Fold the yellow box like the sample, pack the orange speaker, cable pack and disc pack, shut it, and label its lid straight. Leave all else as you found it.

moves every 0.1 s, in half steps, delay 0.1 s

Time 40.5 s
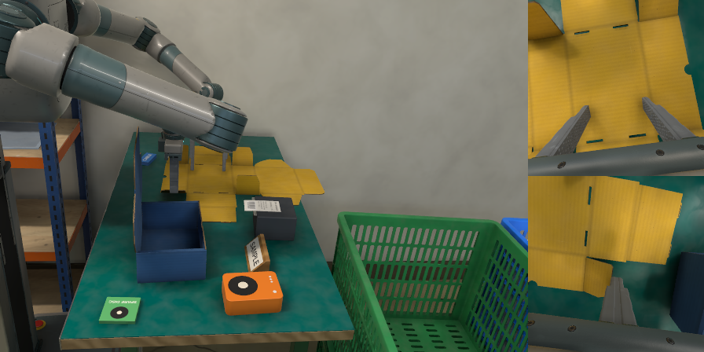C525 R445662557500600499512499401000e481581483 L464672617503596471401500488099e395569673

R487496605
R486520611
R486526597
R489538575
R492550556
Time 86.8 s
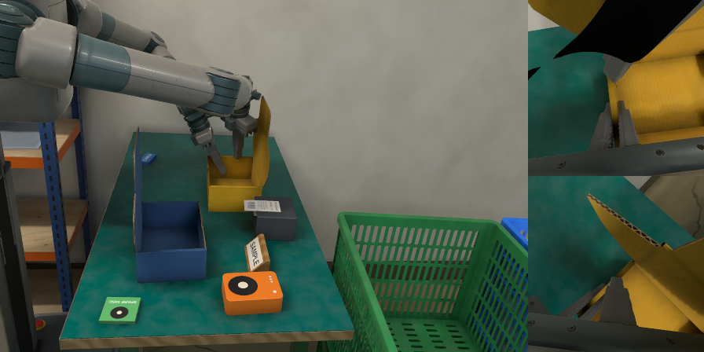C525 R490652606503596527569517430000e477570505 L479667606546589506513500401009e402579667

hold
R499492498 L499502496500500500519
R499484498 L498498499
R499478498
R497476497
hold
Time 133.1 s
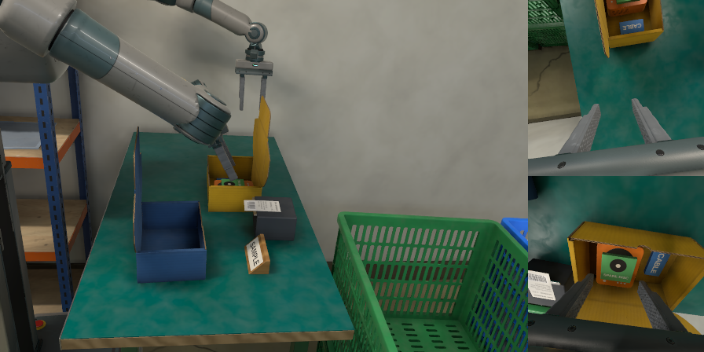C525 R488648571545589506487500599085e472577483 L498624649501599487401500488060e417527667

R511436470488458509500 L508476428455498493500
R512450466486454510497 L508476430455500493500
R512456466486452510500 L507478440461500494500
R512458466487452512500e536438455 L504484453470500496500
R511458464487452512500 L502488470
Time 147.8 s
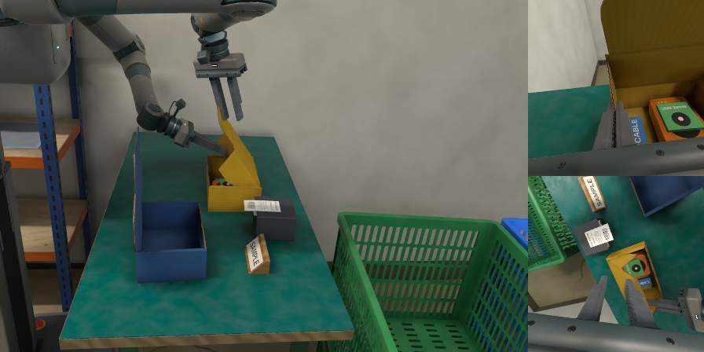C525 R486600551526596512409520537034e491509466 L480647603590542514517498401003e385580661

R507502556481454507500e490500571
R507502556481454507500e488504572
R504506555481454507503
R505512550484454509500
R505526540485462506500
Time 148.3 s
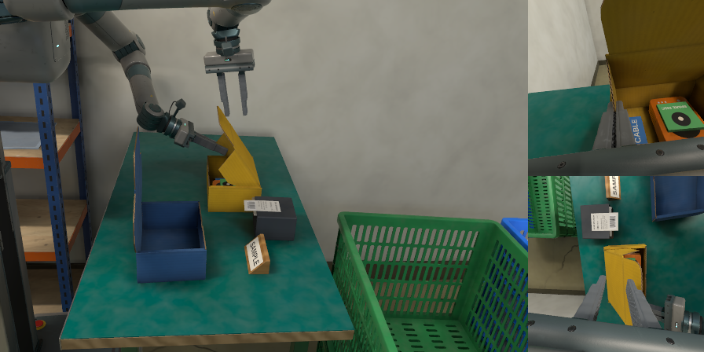C525 R488601563517598506402517504040e489508479 L480647603590542514517498401003e385580661

R503544526
R501546512
R499534502
hold
hold
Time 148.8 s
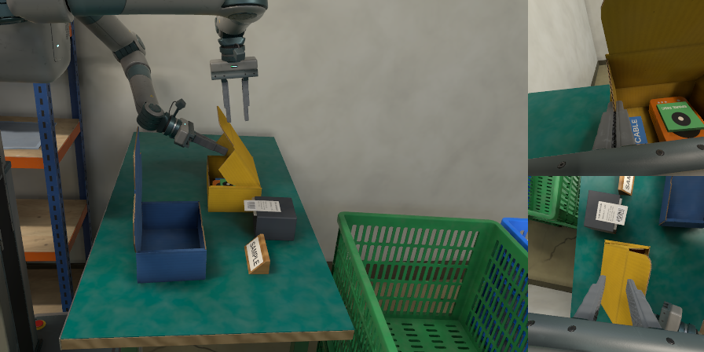C525 R489608569514599501402514487040e487514488 L480647604590542514516498401003e385580661

hold
hold
R491504496
R482510494
R476518494501500502500
R471522493501500504500
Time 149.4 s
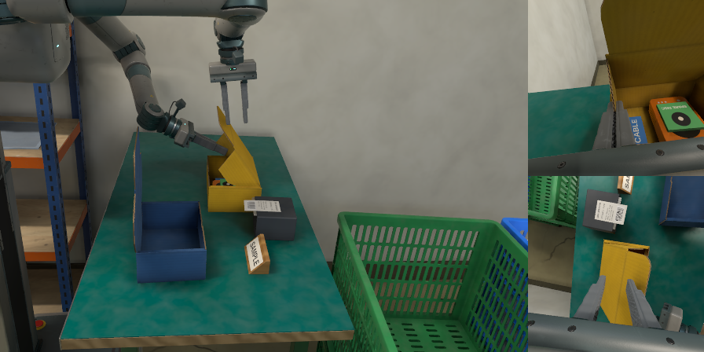C525 R488609569514599502402514487040e487515488 L480647603590542514517498401003e385580661

R471528493502502506500
R474536495500500506503
R476544494500500506500
R482550494498500509500
R489552497
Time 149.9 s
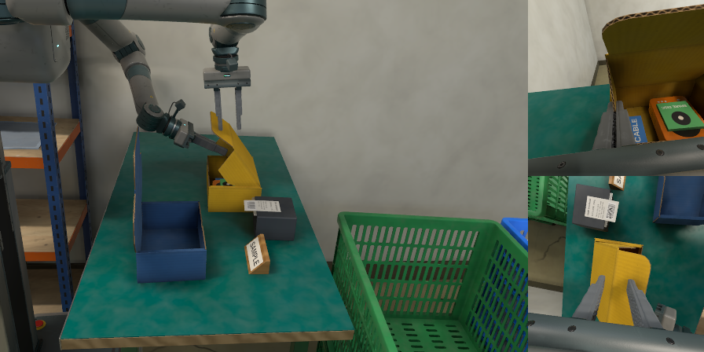C525 R483615568510599502401510487042e487519488 L480647603590542514516498401003e385580661

R498550499500500506500
R506546498500500506500
R510542499
R515536500501500504500
R516530500501500502504
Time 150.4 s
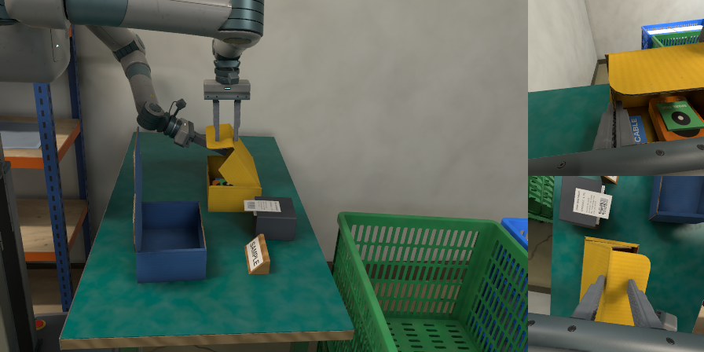C525 R482623568504600501401504487044e487526488 L480647603589543514516498401003e385580661

R518528499501500504500
R516522500
R510514499
hold
hold
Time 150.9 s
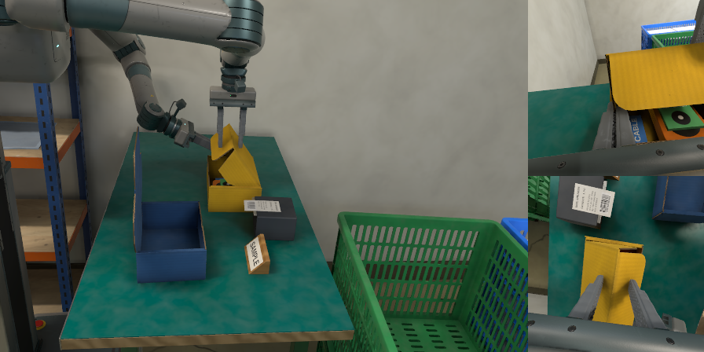C525 R485628569501600501401501487048e487530488 L480647603589543514516498401003e385580661

R501502498
hold
hold
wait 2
L499496496499500498510
L499498496499500498505
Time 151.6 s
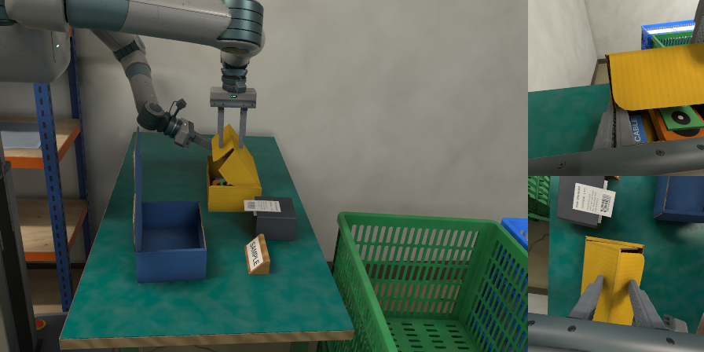C525 R485628569501600501401501487048e487530488 L480647603589543514516498401003e385580661

L480488495499500498508
L446474490
L426456503501500504500
L429444536499500513500
R499506496499500490500 L457440565500504523500e462398566
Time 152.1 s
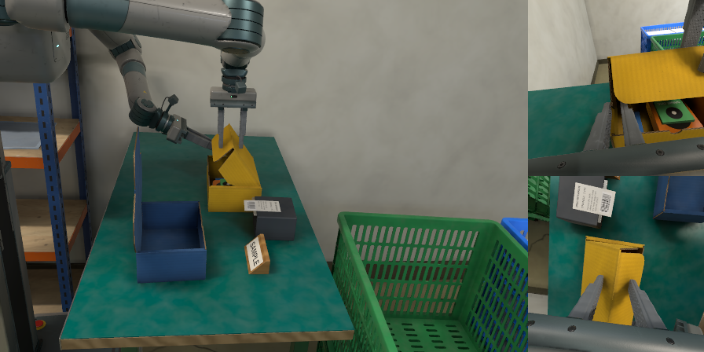C525 R485628569501600501401501487048e487530488 L473643603589543514516498401018e381579663

R495514495502502475500 L491444583500508531500e475374569
R491520496503500466496 L513454571500514531500
R489522497506500461500 L524468545501516527500
R488520495507500463495 L527480522502518522500
R488520495505500465500 L529488507503518520500
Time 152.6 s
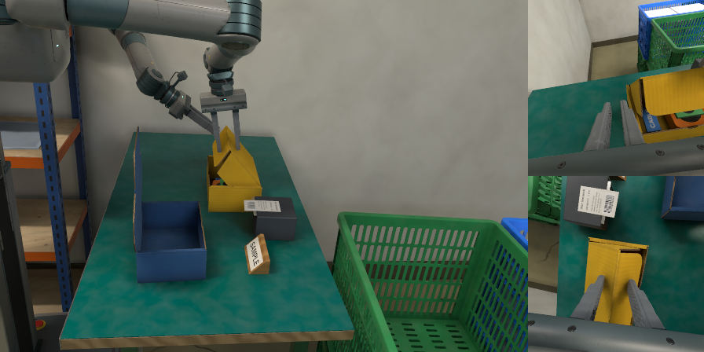C525 R483631568518598503402518487043e486528491 L472634616580559508509500400018e376558674

R489520497504500468497e488502532 L530490502505518517500
R491520496504500470500e485510537 L527492501505518517500
R489522497504500470500e485516535 L527492501505518517500
R489522497505500472500e483518538 L526492503503518518500
R488524495504500470500e481534536 L526492503503522520500
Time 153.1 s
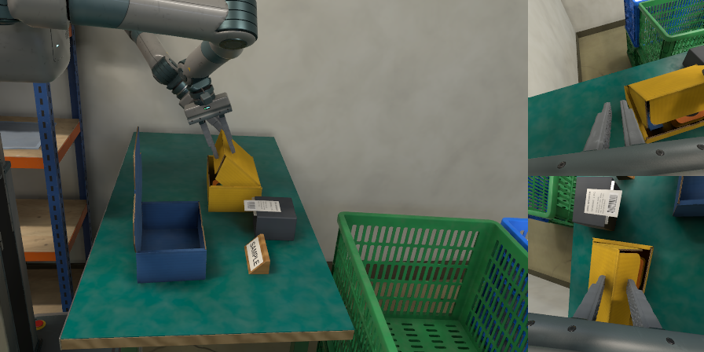C525 R481635568539592506409539488041e484529496 L478633617573569500497504400018e379551676

R486528495504500468500e479562528 L524490506505528526500
R486530495504500470500e479570522 L520488507505530528500
R491522496503500479500e484552517 L514488505
Re490526511
hold
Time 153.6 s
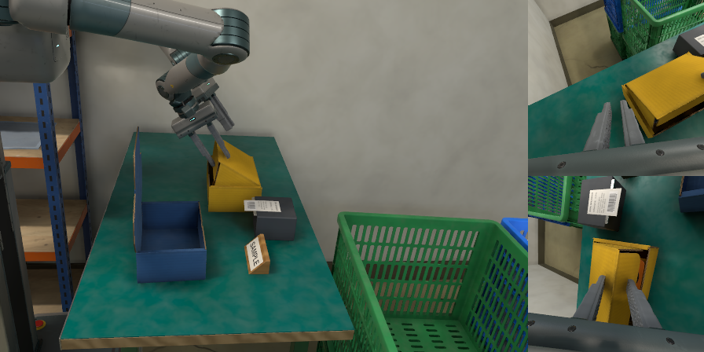C525 R479640568554584508417555489041e481538501 L482631619561579491479505402018e385542677

hold
hold
R499498498500500500500
hold
hold
R499498498
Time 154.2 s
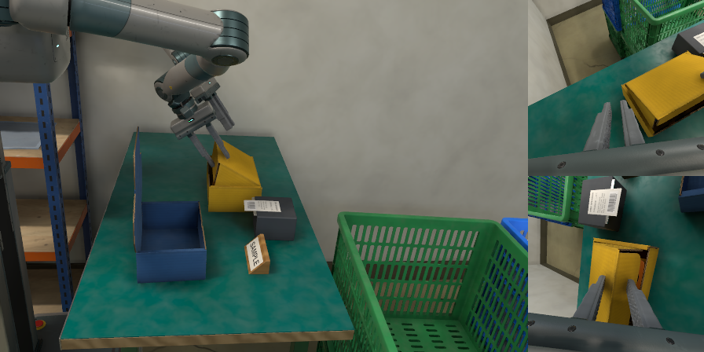C525 R478640568555583508418556489041e480539502 L482631619560579491479505402018e385541677

hold
R499500498 L498498499500502500500
R497508497502500493500e493524504 L490496501502506506500
R495518495503500487500e488540507 L481494507503512512500
R491528496502500485503 L473490514505520519500
R486532495501500489507 L465490518505526526500
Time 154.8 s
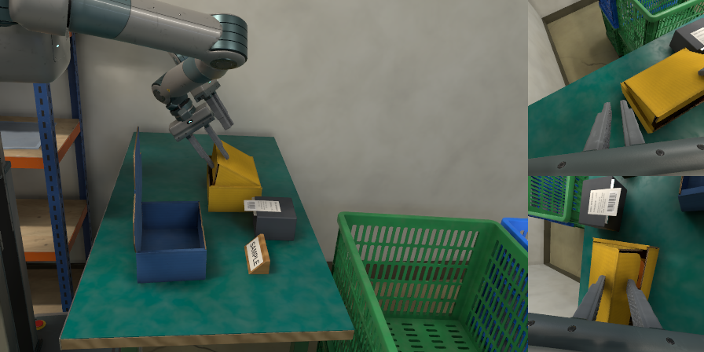C525 R478641568558581508420559490041e480541502 L480631620557582489475505403018e385540678

R482532494499500504500 L460488521505530528500
R478530494498500523510 L458486520506532530500
R474528495495500535500 L456486522506534530500
R472526495494500539508 L456484520506534531503
R472528495494500541500 L456484520506532530500
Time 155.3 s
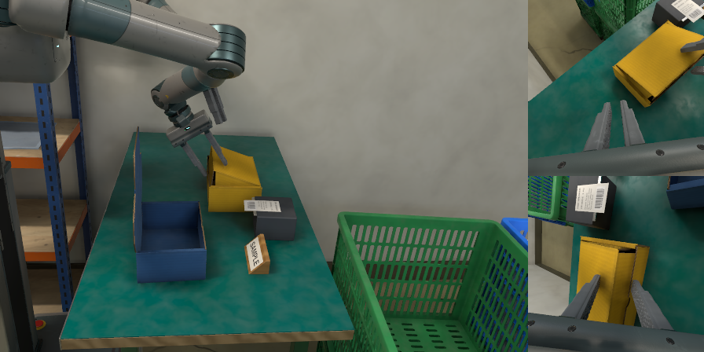C525 R474648567551586507415551489067e479546501 L473629625538591483455502411018e384531679

R476528494496500538500 L458484520505530528500
R480526495496500538500 L465486516504526524500
R487524497497500534500 L472488512505520519500
R491518498497500528500 L481492507
R495514497499500519503 L490496503502506506500
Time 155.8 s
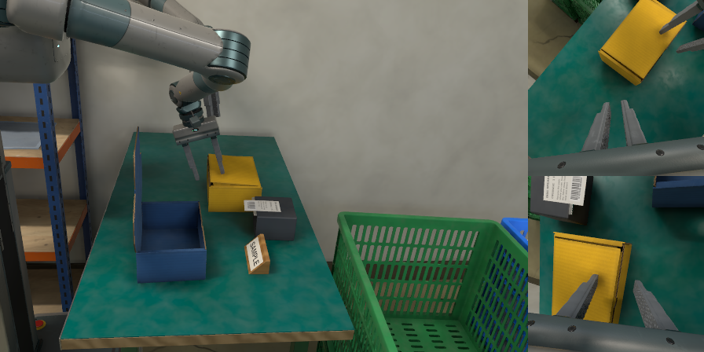C525 R471653567528596504405528487068e481548495 L466626628518596481439496421021e386527679

R498506499499500511500
hold
L498498499
R499500498
hold
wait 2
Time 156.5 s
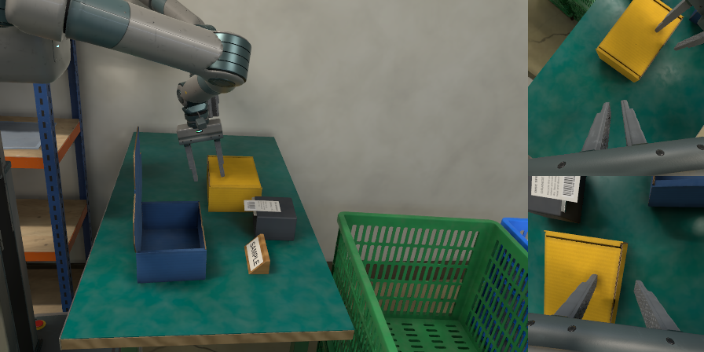C525 R470654567521598503403522487071e481549494 L465626629517597481438495422021e386526679

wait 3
L499498496
hold
hold
R499470496 L499498498
R502442491502498501500
R510426483508490500500
R517434471516478500497
R526454458523468500500e537460399
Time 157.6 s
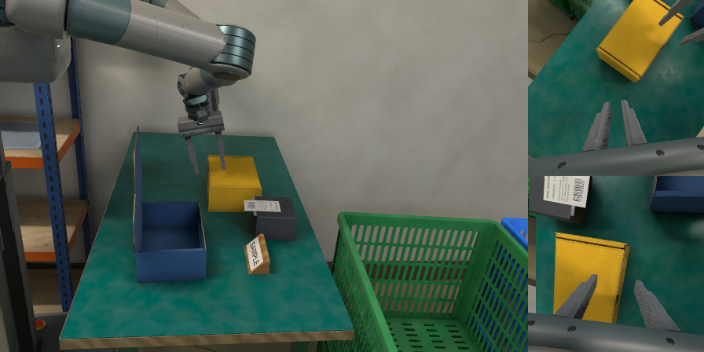C525 R471646566521598506404522485071e483544491 L466626629517597481438495422021e386526679

R530472451529462499500e534472379
R531484446531460498500
R531488446531460498495
R532490448530460494500
R532490448528460490496
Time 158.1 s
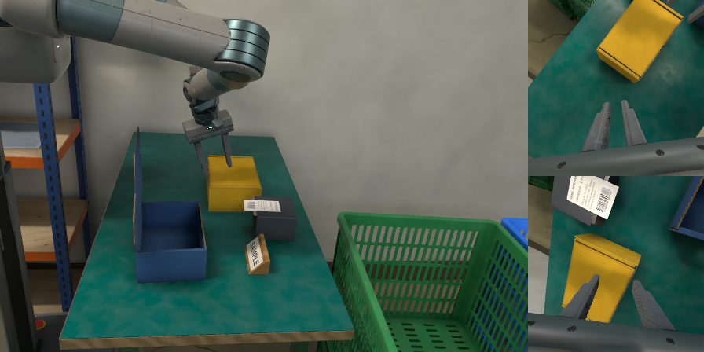C525 R478642556518594529410528466063e490539468 L466626629517597481438495422021e386526679

R532492448527458486500
R532492448527458485500e490510376
R530494449527458485500e481524373
R530496449527460485495e470540371
R530498449526460483500e463546375
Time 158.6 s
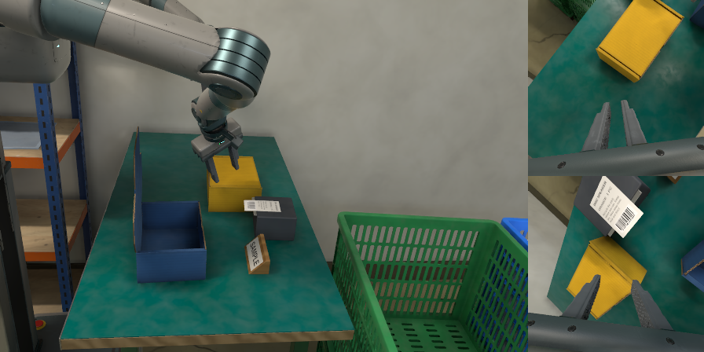C525 R484640546515585551426544448054e489540442 L466626629517597481438495422021e386526679

R532498448525462479497e459542387
R530498449525462477500e461530399
R530500449524462475497e465518416
R530500449524462475500e474500434
R528502449525462477497e486482454
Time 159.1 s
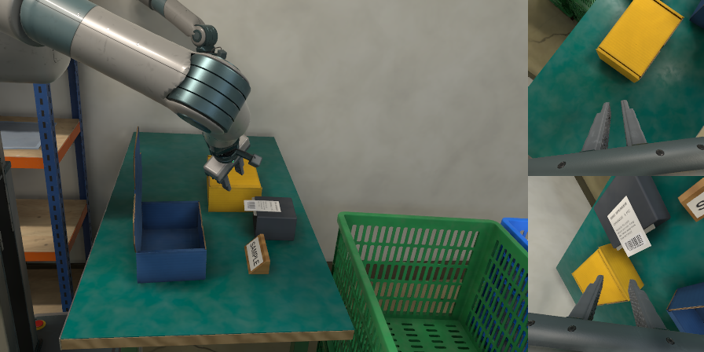C525 R490640536510573568449562440048e481547419 L466626629517597481438495422021e386526679

R530502449524462475500
R532502450526464472497
R532504448526466472500e505472497
R528504449524466473500
R523506448524466473500
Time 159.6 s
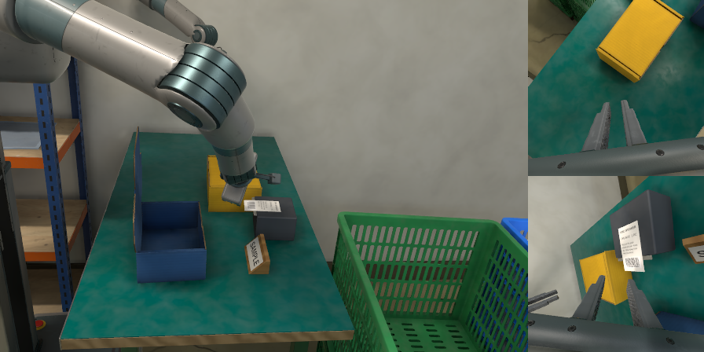C525 R497641526504559581477579443042e479543413 L466626629517597481438495422021e386526679

R522504451522466473492
R519504456519470478500
R514504465514476482500
R506502478510486489500
hold
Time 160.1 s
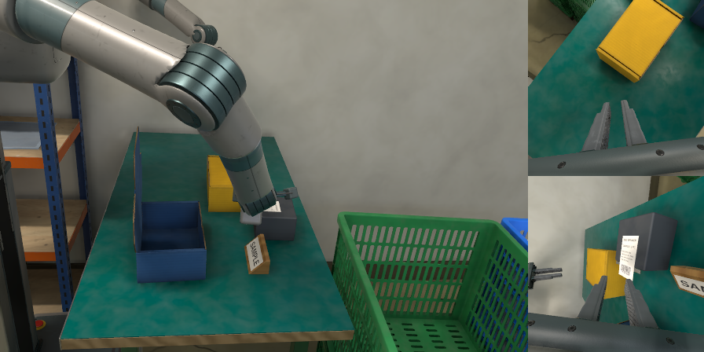C525 R501643518494548588502588452034e479543412 L466626629517597481438495422021e386526679

hold
R499498498
hold
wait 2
R498514499 L518502483502492506500
R498530499 L538506465505484509500e579496479
